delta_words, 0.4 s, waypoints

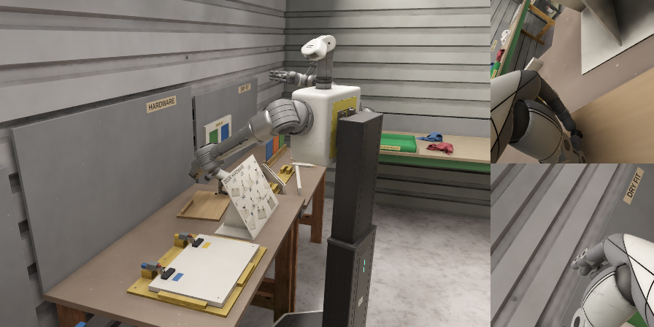R 161 189 2133, -97 -11 -23, -23 4 97, 104, tips 9 -10 133, 25 112 135, 7 113 135, -11 113 131. L -102 787 1914, -5 95 31, -99 0 -14, 0, tips 18 -39 122, 19 -64 123, 7 -47 75, -11 -44 66. Base. Camera 809, 0 31 95, 100 0 0

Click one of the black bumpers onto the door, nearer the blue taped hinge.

R right 0 tipaway 0 L left 28 up 35 near 21 tipnear 1 cw 4 tipleft 1 open 1t500498500i500502499m500500500r500500500 B500500500
